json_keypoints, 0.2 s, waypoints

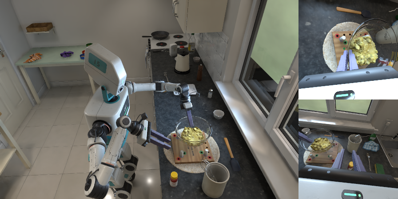R 440 -259 1216, 81 8 -58, 9 -100 0, 31. L 579 67 1052, 28 -35 -89, 17 -90 41, 8. Base. Camera 477 -928 2019, -14 78 -61, 99 15 -4
{"right": {"points": [342.1, -268.0, 1285.2, 437.4, -233.3, 1216.1, 442.0, -284.5, 1216.0]}, "left": {"points": [545.7, 109.3, 1159.0, 581.1, 54.5, 1057.3, 576.5, 79.6, 1046.0]}, "base": [0.0, 0.0, 0.000]}

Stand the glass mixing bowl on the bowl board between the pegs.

{"right": {"points": [340.5, -267.9, 1285.8, 436.0, -233.0, 1216.9, 440.6, -284.7, 1216.7]}, "left": {"points": [542.9, 112.7, 1162.7, 578.6, 56.5, 1062.4, 575.3, 74.1, 1053.4]}, "base": [-0.2, 0.0, 0.000]}
